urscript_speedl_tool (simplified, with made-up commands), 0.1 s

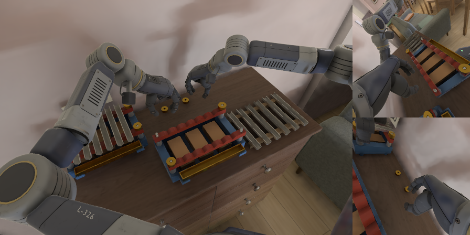R 43 582 581, 1 100 -1, -84 1 54, 35, tips 15 22 124, 24 72 125, 6 72 125, -10 40 66, -22 40 59. L -72 505 436, 0 100 0, -95 0 -31, 36, tips 16 -21 124, 24 -72 125, 6 -72 125, -10 -40 66, -22 -39 60. Base. Camera 1588, -5 78 62, 100 7 0

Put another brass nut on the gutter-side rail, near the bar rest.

right: speedl(in_tool([-0.045, 0.160, 0.125, 0.02, -0.02, -0.50]), a=5)
right: rq_move(160)
right: set_thumb([0.000, 0.000, 0.000])
right: set_index([0.000, 0.000, 0.000])
right: set_middle([0.000, 0.000, 0.000])
right: set_ring([0.000, 0.000, 0.000])
right: set_little([0.000, -0.010, 0.010])
left: speedl(in_tool([-0.127, -0.034, -0.018, -0.05, 0.03, -0.66]), a=5)
left: rq_move(159)
left: set_thumb([0.000, 0.000, 0.000])
left: set_index([0.000, 0.000, 0.000])
left: set_middle([0.000, 0.000, 0.000])
left: set_ring([0.000, 0.000, 0.000])
left: set_little([0.000, 0.000, 0.000])
set_base([0.000, 0.000, 0.00])
